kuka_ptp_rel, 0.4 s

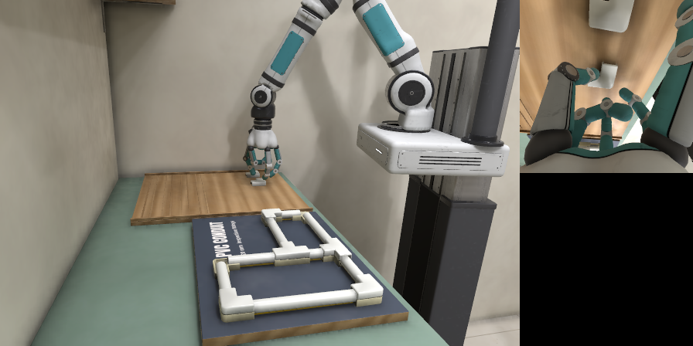R joints 13 26 125 0 30 -161, 471 -95 53, 0 0 -100, -85 53 0, 45, tips 0 -31 147, 111 -36 130, 18 24 146, -18 25 146, 20 6 93. Torso joints 728. Base. Camera 468 1035 387, 1 -96 -28, -100 -1 3

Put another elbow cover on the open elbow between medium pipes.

PTP_REL {A1 -0.22, A2 0.19, A3 -0.16, A4 -0.09, A5 0.03, A6 -0.23}
GRIP(45.6)
